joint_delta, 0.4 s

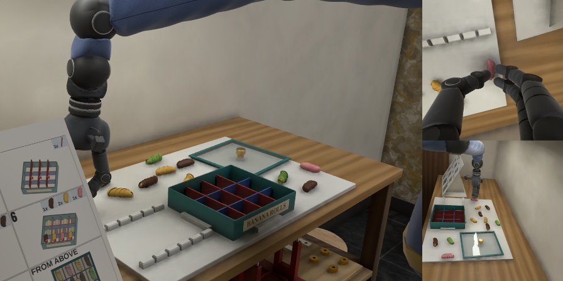R joints 90 3 -104 79 -69 2 91, 796 208 54, 3 13 -99, 25 96 13, 6, tips 0 -15 176, 15 13 178, -15 13 177. Torso joints 662. Base. Camera -30 718 533, 63 -69 -34, -72 -69 5

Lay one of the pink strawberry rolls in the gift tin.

R495500497500506492495499t500501501i500498500m500499500 B500500500
